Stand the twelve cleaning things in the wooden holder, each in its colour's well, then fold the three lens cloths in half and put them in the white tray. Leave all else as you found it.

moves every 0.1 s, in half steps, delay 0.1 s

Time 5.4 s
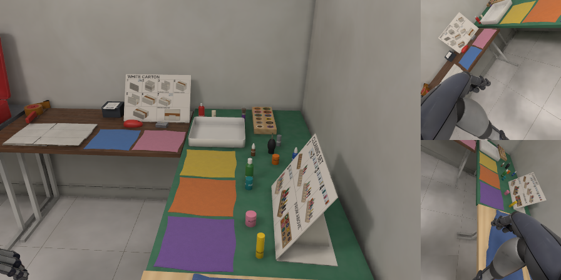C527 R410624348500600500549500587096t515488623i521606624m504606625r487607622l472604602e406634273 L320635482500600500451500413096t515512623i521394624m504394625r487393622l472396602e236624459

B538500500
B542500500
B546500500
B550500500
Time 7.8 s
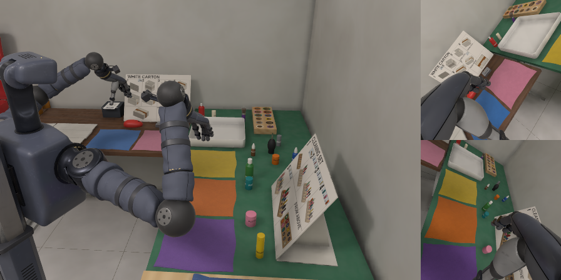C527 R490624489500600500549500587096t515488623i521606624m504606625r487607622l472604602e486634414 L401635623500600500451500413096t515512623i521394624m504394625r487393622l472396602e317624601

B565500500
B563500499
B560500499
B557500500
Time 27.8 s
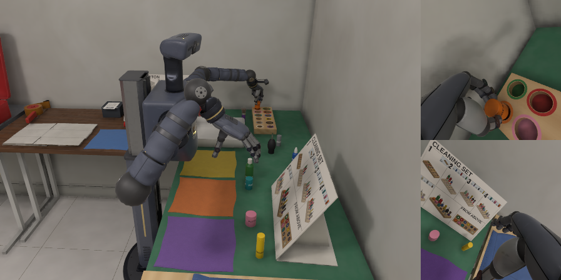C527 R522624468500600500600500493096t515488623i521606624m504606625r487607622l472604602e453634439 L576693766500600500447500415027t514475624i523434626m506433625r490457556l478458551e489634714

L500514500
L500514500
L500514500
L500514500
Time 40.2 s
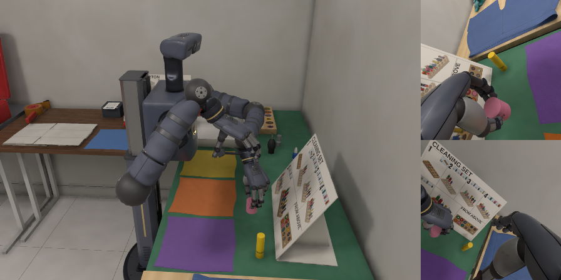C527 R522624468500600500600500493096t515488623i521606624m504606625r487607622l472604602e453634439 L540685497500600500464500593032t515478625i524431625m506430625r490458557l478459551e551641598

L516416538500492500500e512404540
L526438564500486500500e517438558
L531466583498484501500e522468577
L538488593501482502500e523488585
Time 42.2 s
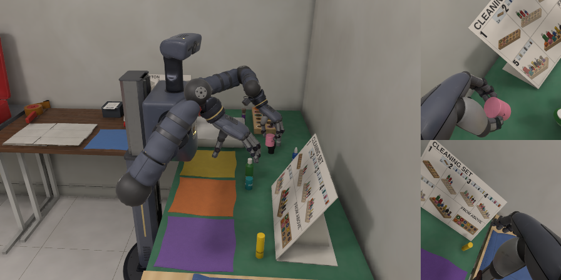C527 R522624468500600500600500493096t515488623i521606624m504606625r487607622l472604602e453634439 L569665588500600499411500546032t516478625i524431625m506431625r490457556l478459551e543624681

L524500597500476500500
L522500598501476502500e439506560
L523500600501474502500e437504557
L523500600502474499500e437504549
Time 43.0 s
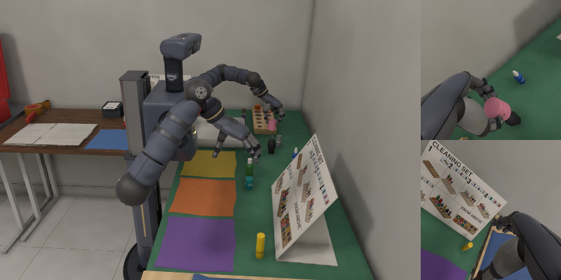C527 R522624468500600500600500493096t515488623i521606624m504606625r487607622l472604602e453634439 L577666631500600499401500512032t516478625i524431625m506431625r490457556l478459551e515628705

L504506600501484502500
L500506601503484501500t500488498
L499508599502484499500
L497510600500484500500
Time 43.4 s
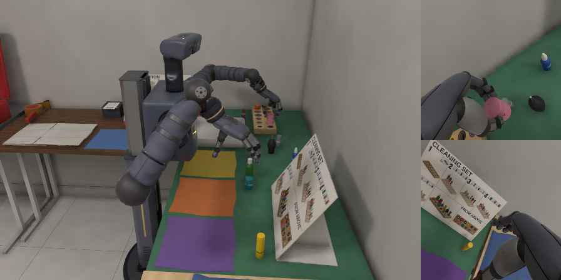C527 R522624468500600500600500493096t515488623i521606624m504606625r487607622l472604602e453634439 L578667653500600500400500499032t516478625i524431625m506431625r490457556l478459551e499630712

L497508600500484500500
L498508602500484500500
L500508601502486499500
L499508599502486499500
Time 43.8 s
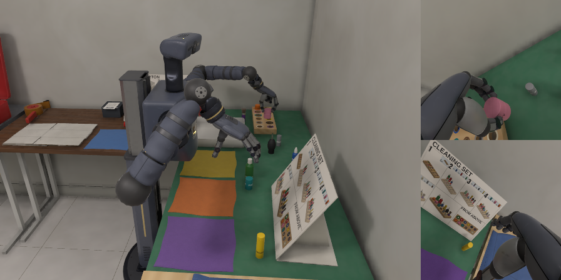C527 R522624468500600500600500493096t515488623i521606624m504606625r487607622l472604602e453634439 L577669674500600499401500487032t516478625i524431625m506430625r490457556l478459551e485632715

L497508600500484500500
L497508600500484500500
L498508602500484500500e475506502
L500508601500484500500e482506502
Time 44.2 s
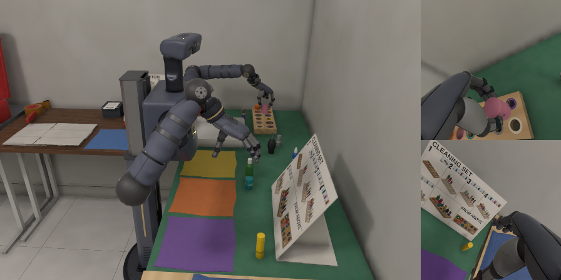C527 R522624468500600500600500493096t515488623i521606624m504606625r487607622l472604602e453634439 L577671696500600499403500476032t516478625i524431625m506430625r490457556l478459551e476632715

L499508599500484500500e484504501
L497508600502484499500e488500501
L497508600502484499500e496500501
L497508600502484499500e503500501
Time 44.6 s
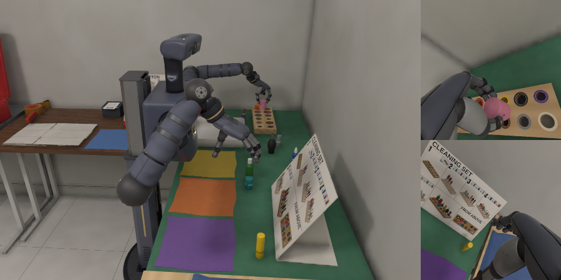C527 R522624468500600500600500493096t515488623i521606624m504606625r487607622l472604602e453634439 L576673718500600499406500465032t516478625i524431625m506430625r490457556l478459551e473633715

L499508599501484502500e510500501
L499512599501484502500e514498500
L499516597502484499500e519498499
L498530580502486499500e516500499
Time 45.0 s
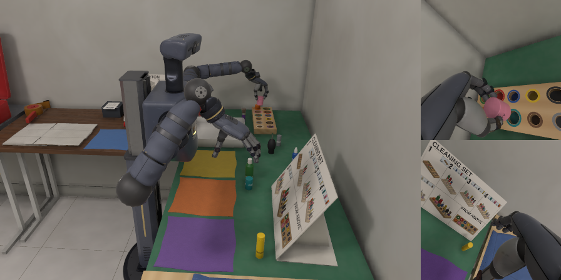C527 R522624468500600500600500493096t515488623i521606624m504606625r487607622l472604602e453634439 L575675740500600499411499454032t516478625i524431625m506430625r490457556l478459551e475633715

L500548550e514502500
L499558524
L499554510
L498542501
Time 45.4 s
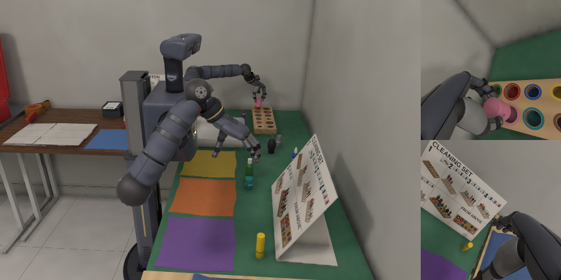C527 R522624468500600500600500493096t515488623i521606624m504606625r487607622l472604602e453634439 L575685752500600499414500449032t516478625i524431625m506430625r490457556l478459551e478633715

L499530498
L499520498
hold
hold
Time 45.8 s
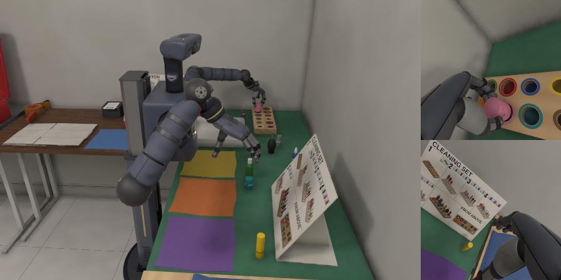C527 R522624468500600500600500493096t515488623i521606624m504606625r487607622l472604602e453634439 L575692752500600500414500449032t516478625i524431625m506430625r490457556l478459551e478633715

hold
Lt501487497m500505499
hold
L502504499500498500500
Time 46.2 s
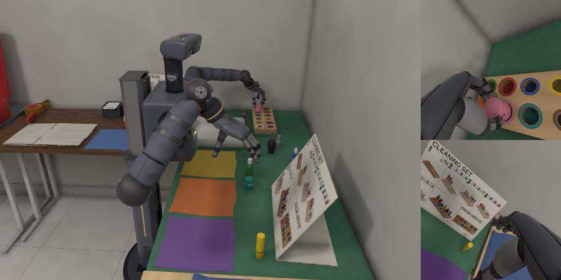C527 R522624468500600500600500493096t515488623i521606624m504606625r487607622l472604602e453634439 L575692752500600500414500449032t516478625i524431625m507430625r490457556l478459551e478633715

L502510499
L502512499
L500512500
L500514500
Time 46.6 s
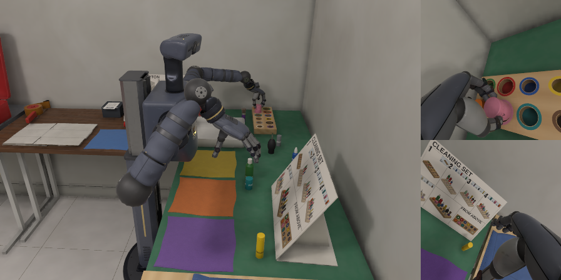C527 R522624468500600500600500493096t515488623i521606624m504606625r487607622l472604602e453634439 L575694752500600500415500448032t516477625i524431626m507430625r490457556l478459551e479633715

L500514500
L500512500
L500512500
hold
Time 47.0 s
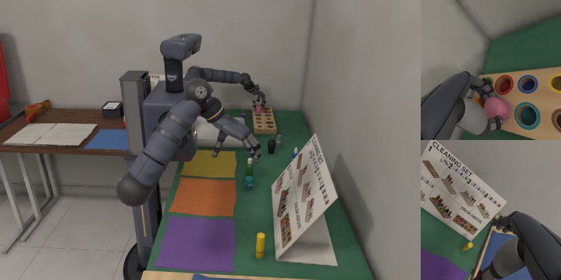C527 R522624468500600500600500493096t515488623i521606624m504606625r487607622l472604602e453634439 L575697752500600500415500448032t516477625i524431626m507430625r490457556l478459551e480633715

hold
hold
Lt501494499i499504499m500503499
Lt500501500i500501500m500501500
Lt500501500i500498500m500498500
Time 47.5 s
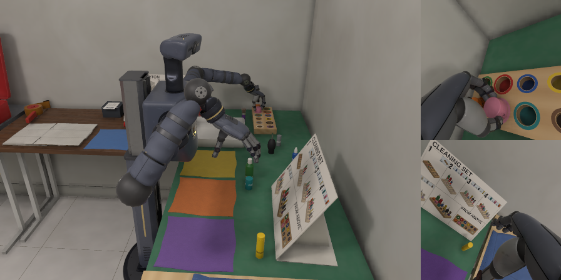C527 R522624468500600500600500493096t515488623i521606624m504606625r487607622l472604602e453634439 L575698752500600500415500448032t516478625i524431626m507430625r490457556l478459551e480634715

Lt500502500i500497500m500497500
Lt500503500i500496500m500495500
Lt500507500i500492500m500492500r500501502l500501501
Lt500509500i500490500m500490500r500500504l500502505
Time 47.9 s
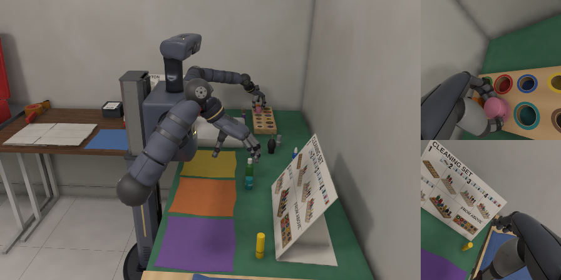C527 R522624468500600500600500493096t515488623i521606624m504606625r487607622l472604602e453634439 L575698752500600500415500448038t516481625i524428626m507427626r490457556l478459551e480634715

Lt500506500m500493500r500501504l500501504
Lr500501503
Lr500503504l501501504
Lr500502504l501501504
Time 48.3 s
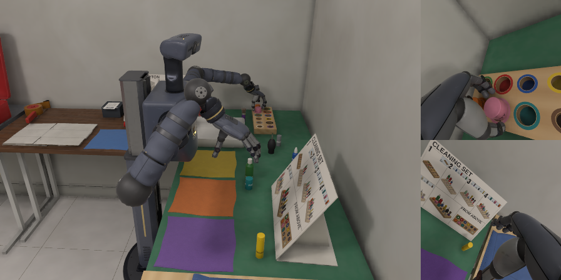C527 R522624468500600500600500493096t515488623i521606624m504606625r487607622l472604602e453634439 L575698752500600500415500448055t515488625i524418626m507418626r490458560l478460555e480634715

Lr500501504l501501504
hold
hold
L499496498r500500501
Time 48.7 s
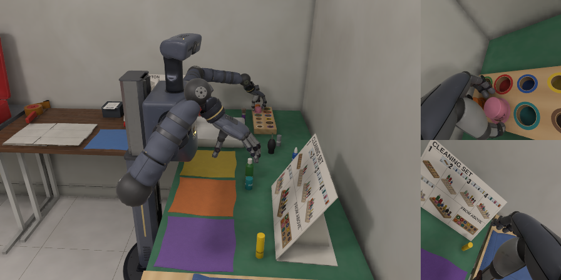C527 R522624468500600500600500493096t515488623i521606624m504606625r487607622l472604602e453634439 L575698752500600500415500448056t515489625i524418626m507418626r490460565l479461559e480634715

L499486498
L500472500
L501460502
L499450496
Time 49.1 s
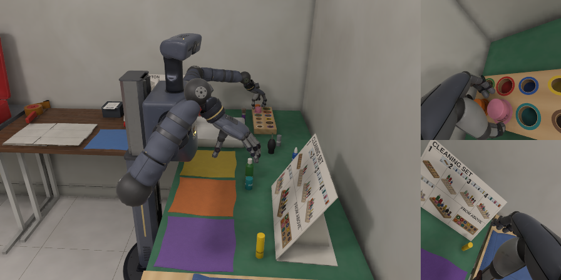C527 R522624468500600500600500493096t515488623i521606624m504606625r487607622l472604602e453634439 L575694752500600500415500448056t515489625i524418626m507418626r490460566l479461560e479633715

L500440486500502500500
L500442464500504500500
L500454435500506500500
L502462412500508500500
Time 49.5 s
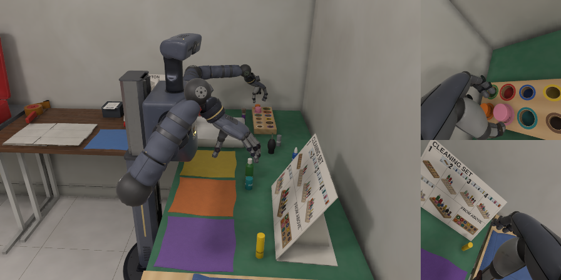C527 R522624468500600500600500493096t515488623i521606624m504606625r487607622l472604602e453634439 L575682747500600500414500450056t515489625i524418626m507418626r490460566l479461560e477633715

Re498500501 L502466402498508501500e488506501
L500468399498508501500
L502470398500510500500
L502474398500512500500
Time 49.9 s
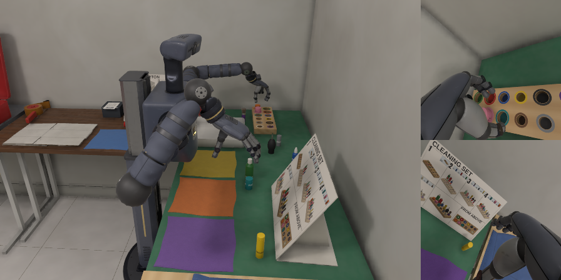C527 R522624468500600500600500493096t515488623i521606624m504606625r487607622l472604602e453634439 L576675726500600500411500455056t515489625i524418626m507418626r490460566l479461560e473633715

L503478397498512501500
L502484395498514501500
L502488395498518501500
L501494396498520501500
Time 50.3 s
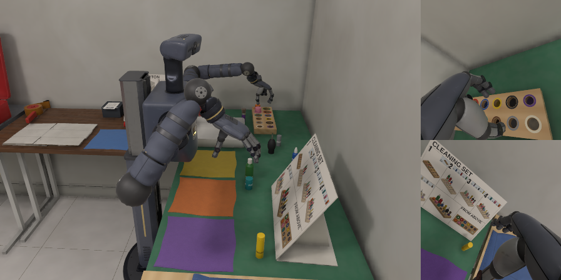C527 R522624468500600500600500493096t515488623i521606624m504606625r487607622l472604602e453634439 L576670703500600500407500464056t515489625i524418626m507418626r490460566l479461560e475633715

L501496396500520500500
L502498395500520500500
L502498395498520501500
L501498393498520501500e550494493
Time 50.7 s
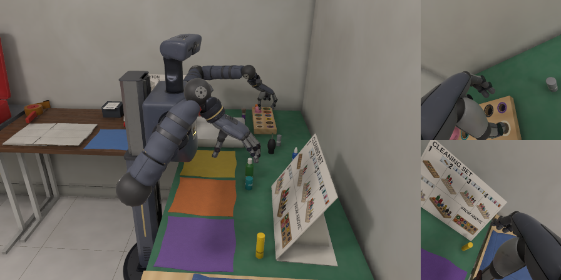C527 R522624468500600500600500493096t515488623i521606624m504606625r487607622l472604602e453634439 L577669681500600500402500478056t515489625i524418626m507418626r490460566l479461560e482633715

L501498393500520500500e557492491
Re501500497 L502498395500520500500e560492486
L501500396498520501500e565494483
L501498396500520500500e568492479
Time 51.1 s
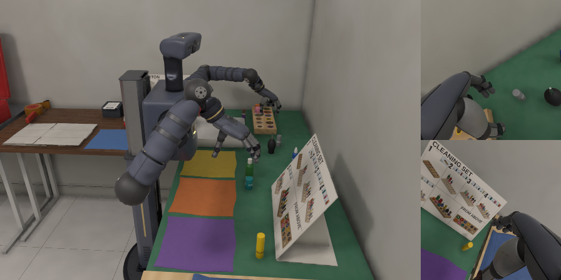C527 R522624468500600500600500493096t515488623i521606624m504606625r487607622l472604602e452634439 L577669658500600500400500493056t515489625i524418626m507418626r490460566l479461560e494632713

L497498394500520500500e573488473
L492498395500520500500
L485498397498522501500
L474498400498522501500
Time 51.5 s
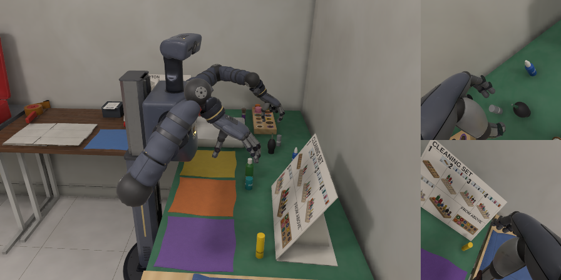C527 R522624468500600500600500493096t515488623i521606624m504606625r487607622l472604602e454635439 L577669635500600501400500508056t515489625i524418626m507418626r490460566l479461560e510629708

L465498401499524498500
L457500403499526498500
L452500407500526500500
L449500409498524501500e557484452
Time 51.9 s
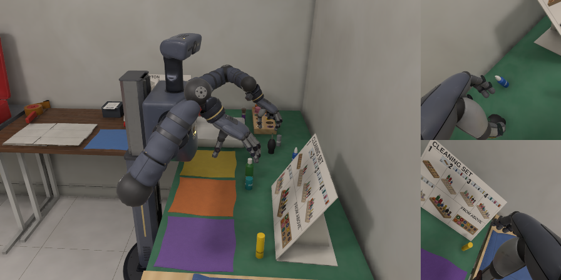C527 R522624468500600500600500493096t515488623i521606624m504606625r487607622l472604602e454634439 L569669614500600500403500526056t515489625i524418626m507418626r490460566l479461560e523628700

L449500409498524501500e559482444
L449500409500526500500
L448500407500526500500
L449500409500526500500
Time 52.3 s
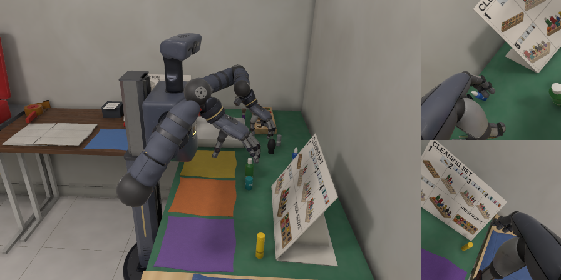C527 R522624468500600500600500493096t515488623i521606624m504606625r487607622l472604602e454635439 L558669594500600500410500544056t515489625i524418626m507418626r490460566l479461560e537625688

L451500412498526501500
L455502422498524501500
L463508433500520500500
L471516450500514500500
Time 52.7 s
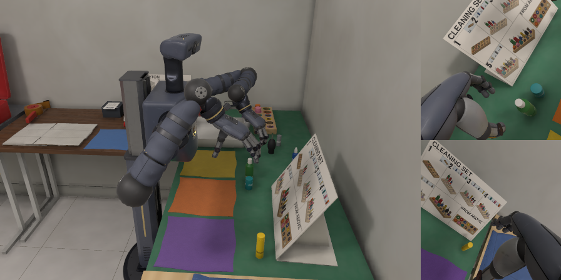C527 R522624468500600500600500493096t515488623i521606624m504606625r487607622l472604602e454635439 L548669576500600500419500559056t515489625i524418626m507418626r490460566l479461560e549624671

L481526467e518510462
L489528483498502501500e508508480
L496526493e503512491
L499518498
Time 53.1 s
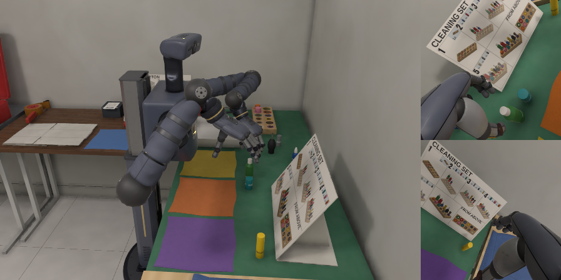C527 R522624468500600500600500493096t515488623i521606624m504606625r487607622l472604602e453634439 L545674569500600500422500563056t515489625i524418626m507418626r490460566l479461560e553625662

L500508500
hold
hold
hold
L501512502t500498500i500501500m500502500
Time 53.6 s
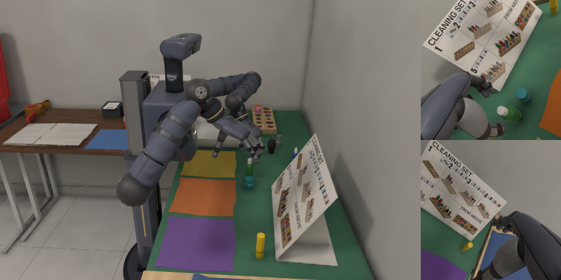C527 R522624468500600500600500493096t515488623i521606624m504606625r487607622l472604602e453634439 L544676569500600500422500563056t515489625i524418626m507418626r490460566l479461560e553627662

L504524502t500493499i499503499m500504499r500499498l500499498
L504534502t500498500i500501500m500501500r500499500l500499500
L503540501t500494500i500504500m500503500r500500499l500500499
L502546499t499502500i500500501m500499500r500500501l500500501
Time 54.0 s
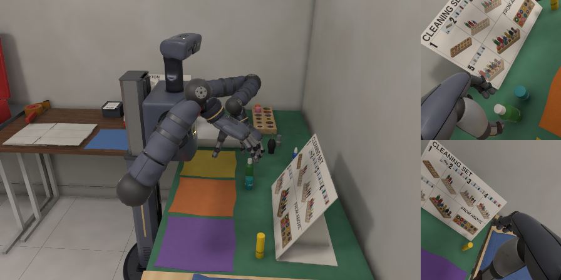C527 R522624468500600500600500493096t515488623i521606624m504606625r487607622l472604602e453634439 L545682570500600500422500563050t516485624i524420625m507420625r490459565l479461559e553630662

L502546499
L500542500i500499500r500500501
L499540503
L501532502
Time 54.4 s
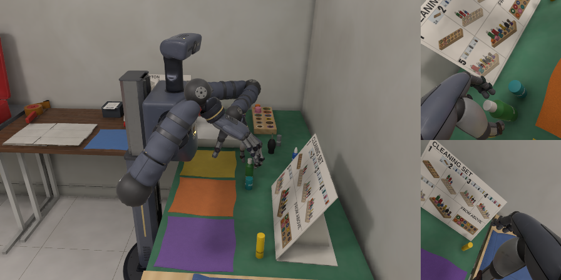C527 R522624468500600500600500493096t515488623i521606624m504606625r487607622l472604602e453634439 L545691569500600500422500563051t515486624i524420626m507419625r490459566l478461560e553637662

L500522500e500508500
L500510500
hold
L500500500
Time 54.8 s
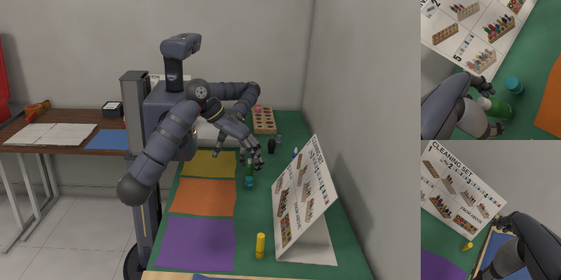C527 R522624468500600500600500493096t515488623i521606624m504606625r487607622l472604602e453634439 L545695570500600500422500563052t515486624i524420626m507419625r490460566l478461560e553640662

hold
Lt500495500i500504500m500504500
Li500505500m500505500
Lt500495500i500505500m500505500
Lt500496500i500506500m500505500
Lt500496500i500506500m500505500
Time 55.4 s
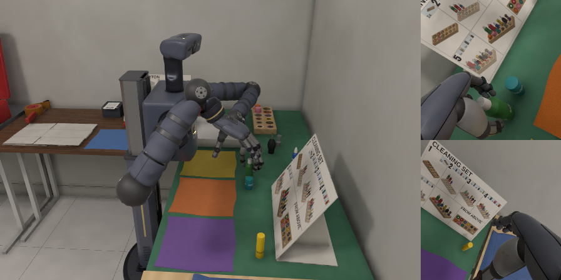C527 R522624468500600500600500493096t515488623i521606624m504606625r487607622l472604602e453634439 L545695569500600500422500563043t515482624i524425626m507424625r490460566l478461560e553640662

Lt500496500i500506500m500505500
Lt500496500i500506500m500505500
Lt500496500i500506500m500505500
Lt500501500i500501500m500505500
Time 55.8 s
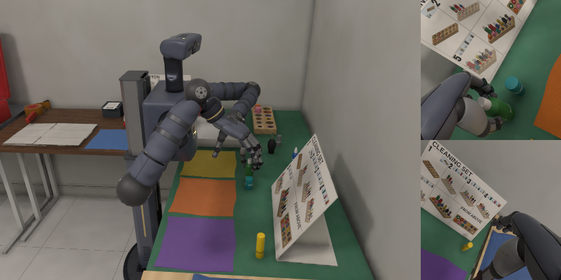C527 R522624468500600500600500493096t515488623i521606624m504606625r487607622l472604602e453634439 L545695569500600500422500563032t515478624i524431626m507430625r490460566l478461560e553640662

Lt500498500i500503499m499500500
Lt501493499i499504499m500501500r500500499l500500499
Lt501488498i499506499m500502499r500500497l500500497
Lt501486497i499507498m500505498l501500497
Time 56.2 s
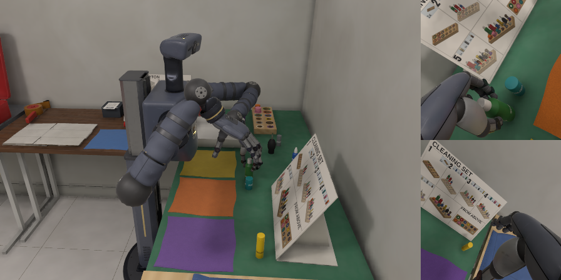C527 R522624468500600500600500493096t515488623i521606624m504606625r487607622l472604602e453634439 L545695569500600500422500563031t515478625i524433626m506432626r490460565l478461559e553640662

Lr500500497
Li499509498m500506498r500500497l501499498
Ll501500498
Li499508498r500500497l500500498
L500498500t502487497r500500497l500500498
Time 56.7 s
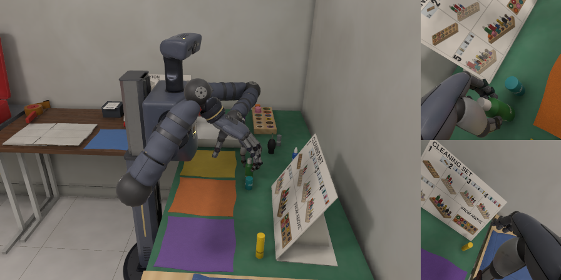C527 R522624468500600500600500493096t515488623i521606624m504606625r487607622l472604602e453634439 L545695569500600500422500563029t514477624i524434626m507433625r490460561l479460555e553640662

L500490500
L500478500r500499497l500499498
L500464500
L500450500
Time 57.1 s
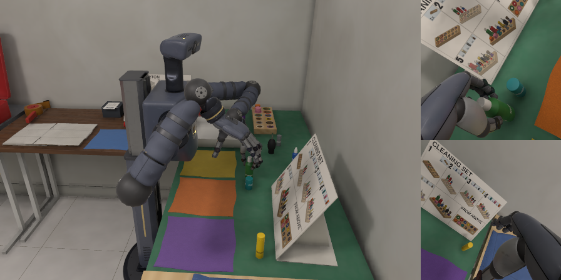C527 R522624468500600500600500493096t515488623i521606624m504606625r487607622l472604602e453634439 L545692570500600500422500563029t515477624i524433626m507433625r491459558l479460553e553639662

L498436501r499499499l500499499
L498424501
L503414505e494436509
L509410518502498499500r500498499e487436521
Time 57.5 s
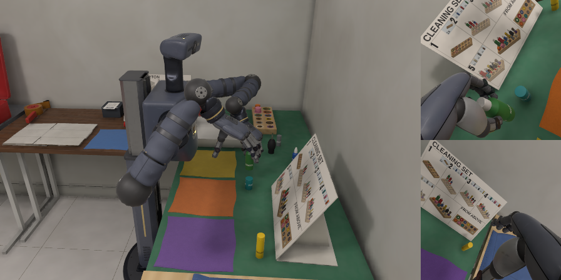C527 R522624468500600500600500493096t515488623i521606624m504606625r487607622l472604602e453634439 L545678570500600500422500563029t515477624i524433626m507433625r490458556l478458551e553631662

L522424541502488499500e477452542
L533446564500478500500
L544470581498474501500
L549486588500472500500
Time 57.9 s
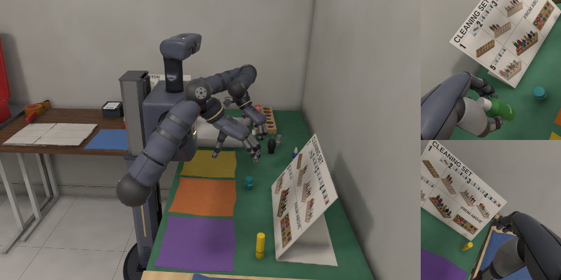C527 R522624468500600500600500493096t515488623i521606624m504606625r487607622l472604602e453634439 L551663580500600500416500554029t515477624i524433626m507433625r490457556l478458551e548620671

L550494589500472500500
L549494588500474500500
L548494590502474499500e442506565
L548494590502472499500e444504557
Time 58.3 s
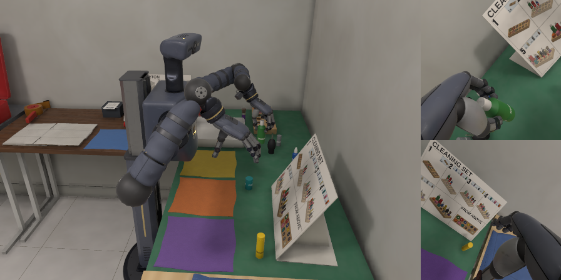C527 R522624468500600500600500493096t515488623i521606624m504606625r487607622l472604602e453634439 L560662597500600499408500538029t515477624i524433626m507433625r490457556l478458551e537623688

L550494589500472500500e445508551
L547494589500472500500e448510544
L544494591502472499500e451510538
L540496593502474499500e448510537
